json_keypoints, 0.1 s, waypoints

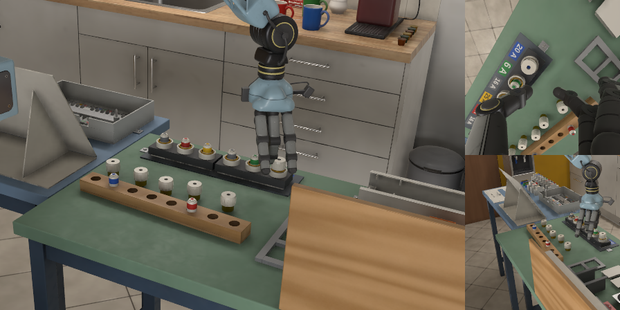R 832 -179 111, -2 -4 -100, -74 -67 4, 39, tips 0 -31 175, 30 110 169, 0 31 178, -30 113 167. Camera -409 -792 742, 79 45 -43, 51 -86 5
{"arm": {"points": [833.9, -175.0, 231.2, 853.9, -159.7, 110.2, 809.9, -199.1, 112.4], "thumb": [0.0, -31.1, 175.5], "index": [30.3, 109.5, 168.8], "middle": [0.0, 31.2, 178.2], "ring": [-30.3, 112.7, 166.9]}}

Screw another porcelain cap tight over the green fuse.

{"arm": {"points": [809.5, -167.6, 231.4, 826.3, -147.3, 109.9, 788.3, -199.5, 113.1], "thumb": [0.0, -34.7, 175.4], "index": [30.3, 121.4, 159.9], "middle": [0.0, 32.5, 178.2], "ring": [-30.3, 117.4, 162.7]}}
